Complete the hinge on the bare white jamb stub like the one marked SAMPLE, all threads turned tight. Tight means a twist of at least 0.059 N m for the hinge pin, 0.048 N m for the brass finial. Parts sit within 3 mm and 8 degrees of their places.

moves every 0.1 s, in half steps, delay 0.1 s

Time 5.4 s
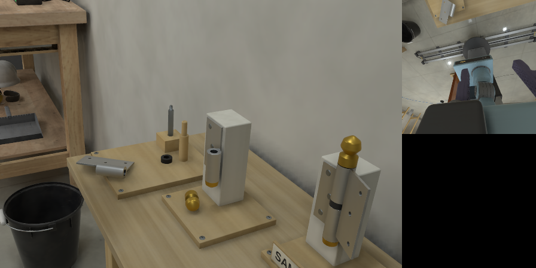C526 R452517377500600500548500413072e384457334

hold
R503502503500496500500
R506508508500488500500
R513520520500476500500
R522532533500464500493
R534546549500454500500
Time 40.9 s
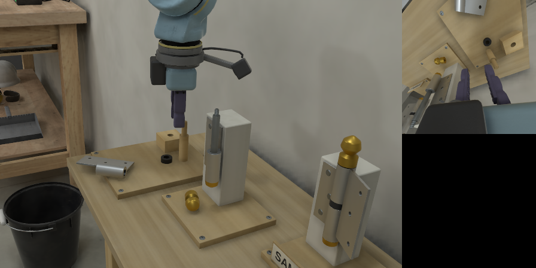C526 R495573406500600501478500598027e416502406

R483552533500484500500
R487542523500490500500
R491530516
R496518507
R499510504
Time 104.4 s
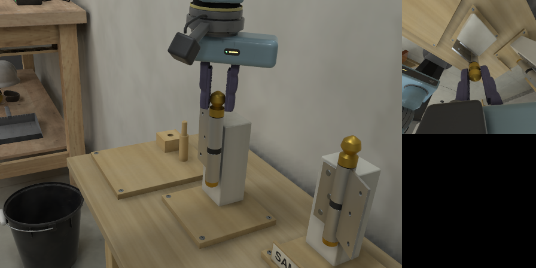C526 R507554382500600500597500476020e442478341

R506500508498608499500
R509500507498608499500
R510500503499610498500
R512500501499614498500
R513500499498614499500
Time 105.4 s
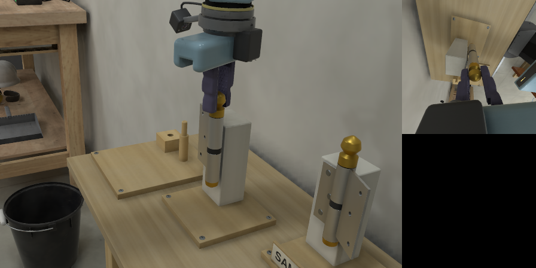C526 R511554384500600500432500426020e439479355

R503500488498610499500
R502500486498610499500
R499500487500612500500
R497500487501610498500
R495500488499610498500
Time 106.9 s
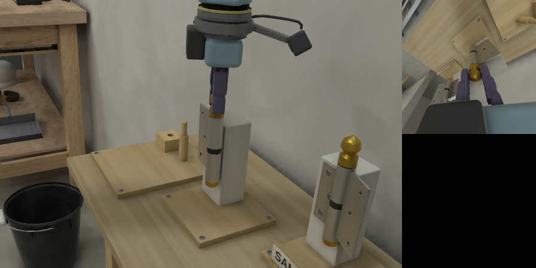C526 R509554380500600500496500600020e432481371

R499498498498516499500
hold
R501500498500500500500
hold
hold
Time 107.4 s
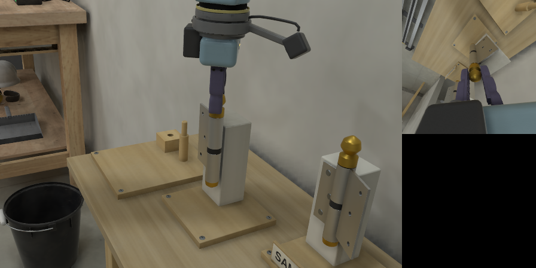C526 R509554380500600500511500599020e431482374

R502500494500500500510e498502506
R500500492500492500500e498502506
R507500491500456500500e505498491
R510500492500416500500
R514500495499394502500
R513500497499398502500
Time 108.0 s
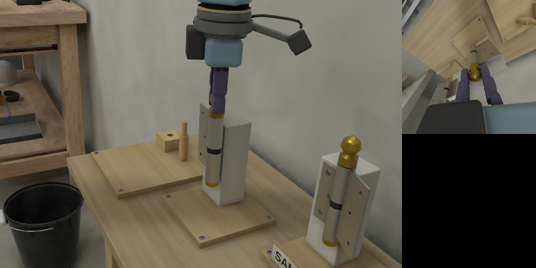C526 R510554380500600500480500598020e432481373

R505500504500434500500
R498500508500474500485
hold
R499500502
hold
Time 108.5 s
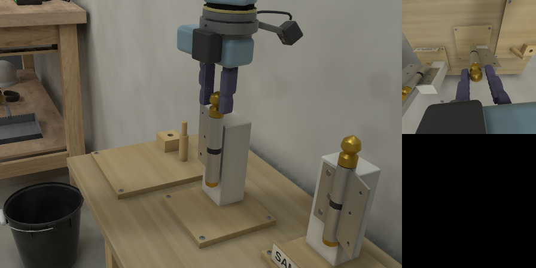C526 R511554380500600500436500577023e434481368

hold
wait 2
R500500500500500500490
hold
hold
R501500498500504500500
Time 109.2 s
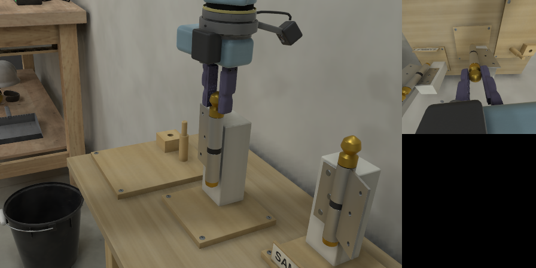C526 R511554380500600500436500577020e434481369

R499500498500520500500
R497500497500538500500
R497500497500546500500
R497498497500546500500
R497498497501546498500
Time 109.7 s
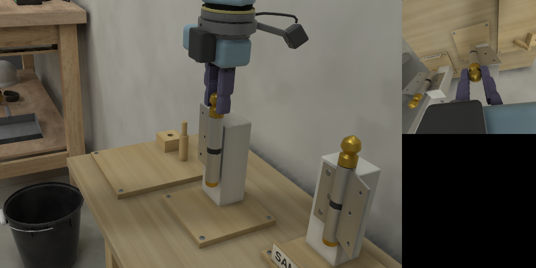C526 R510554380500600500455500590020e433481371

R497498497501548498500
R496498499500546500500
R496498499498548499500
R496498499498548499500
R496500499500544500500e493512527
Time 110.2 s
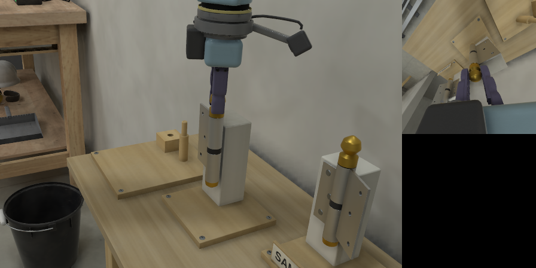C526 R509554380500600500497500600020e431482375

R498500499501528498500
hold
hold
hold
hold
R501500496500500500510e500504506
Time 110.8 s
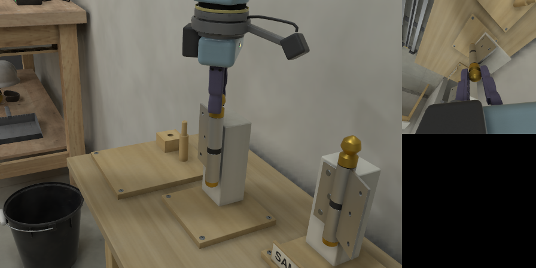C526 R509554380500600500518500598020e430484378

R499500496500500500508e499506512
R499500496e499506512
Re499506510
hold
hold
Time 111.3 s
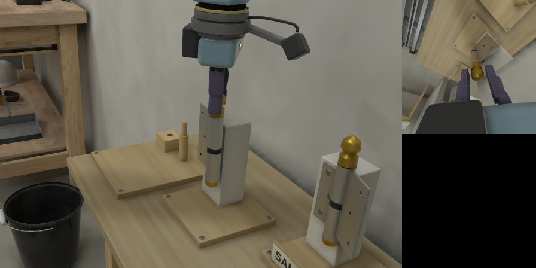C526 R509554379500600500518500598028e429485381

hold
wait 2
R500486500
R499472502
R501464513
R503464528499500502490
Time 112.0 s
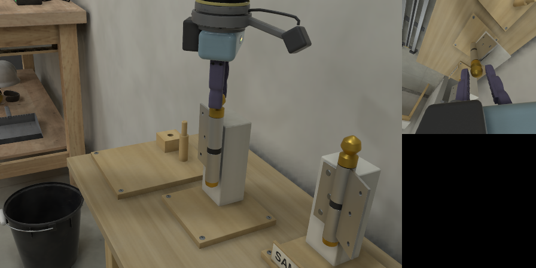C526 R509551379500600500518500598028e429484380

R504476545e501518525
R506498554500500500472e501532540
R504528547e501540548
R503548528e503538542
R501552513
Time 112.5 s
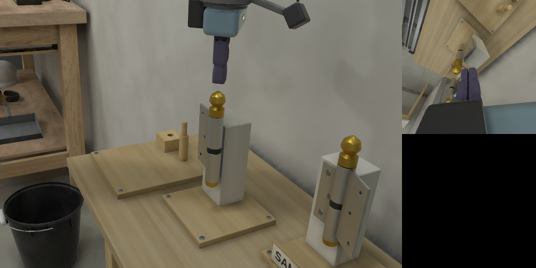C526 R510548390500600500518500598000e429490387

R497544503
R488530497
R481518495
R475506491
R472502488
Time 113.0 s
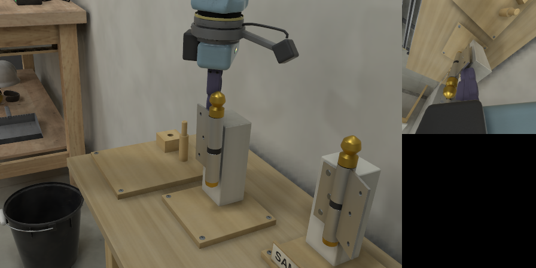C526 R508559391500600500518500598000e428493392

R474500480
R477500477
R482498474
R488498470
R494500467
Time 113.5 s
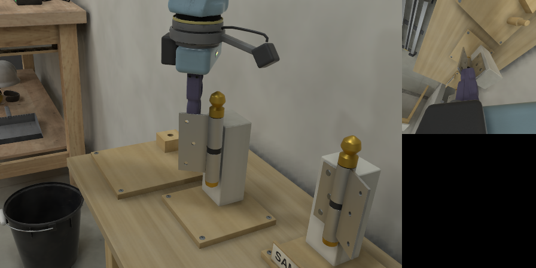C526 R502559386500600500518500598000e423489390

R501500467
R508500471
R514500473
R521502475
R524500480
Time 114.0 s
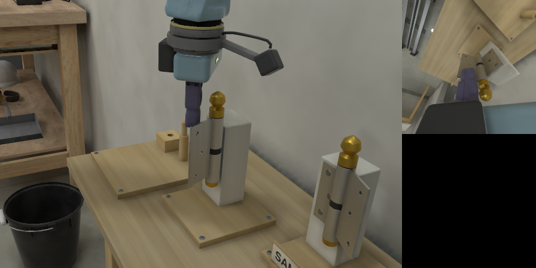C526 R502559377500600500518500598000e424487387

R523500486
R517500490
R514500495
R509500496
hold
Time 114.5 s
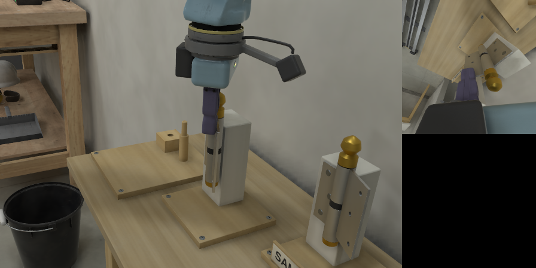C526 R508559374500600500518500598000e429489386

hold
hold
R498494501
R494486500
R490474499
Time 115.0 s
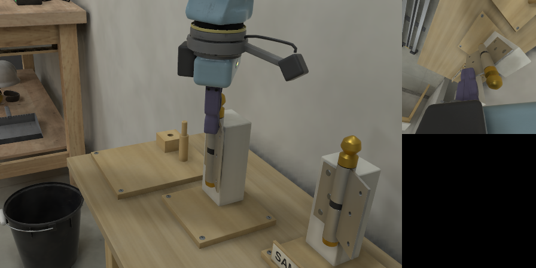C526 R508558374500600500518500598000e430489385

R487464496500500500510
R481456493500500500507
R476454489500500500526
R474458489
R473464486499500502540
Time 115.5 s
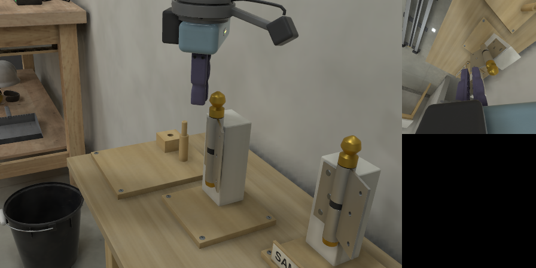C526 R503547372500600500518500598011e424483382

R471470484499502502534
R472474482500500500530
R475480485500500500500
R479488486
R484494491
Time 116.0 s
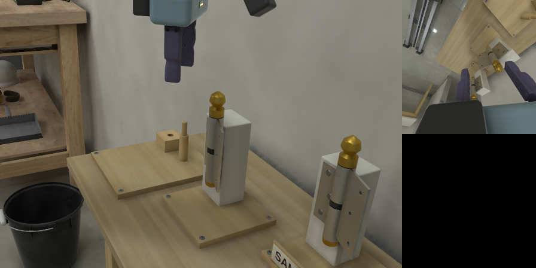C526 R496540368500600500518500598060e416477378

R489496495
R495498496
hold
hold
hold
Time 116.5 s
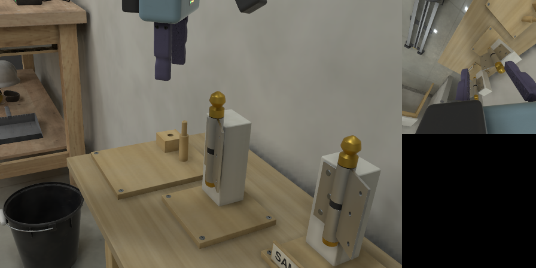C526 R493540366500600500518500598060e414475377

hold
hold
hold
hold
hold
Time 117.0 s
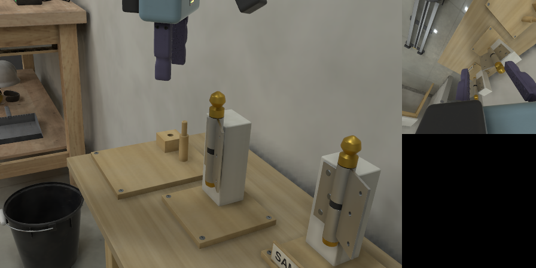C526 R493540366500600500518500598060e414475377

hold
hold
hold
hold
hold
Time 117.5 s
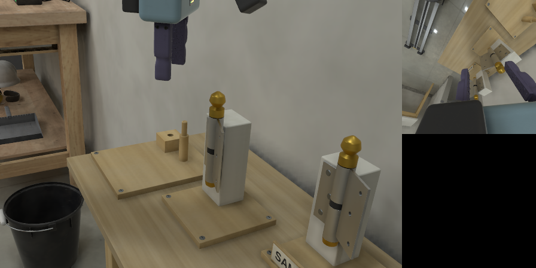C526 R493540366500600500518500598060e414475377

done
